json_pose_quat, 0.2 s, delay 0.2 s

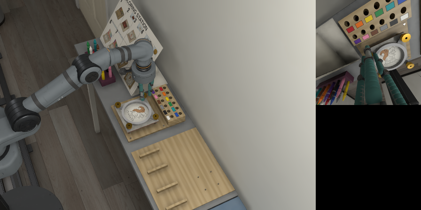R 728 80 921, 4 2 -100, 30 -95 -1, 33. Base. Camera 299 -895 2295, 27 53 -81, 91 -41 4
{"arm": {"position": [0.728, 0.080, 0.921], "rotation": [0.008, -0.988, -0.151, -0.022], "gripper": 0.033}, "base": [0.000, 0.000, 0.000]}

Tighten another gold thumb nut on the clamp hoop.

{"arm": {"position": [0.727, 0.080, 0.921], "rotation": [-0.002, -0.806, -0.591, -0.022]}}
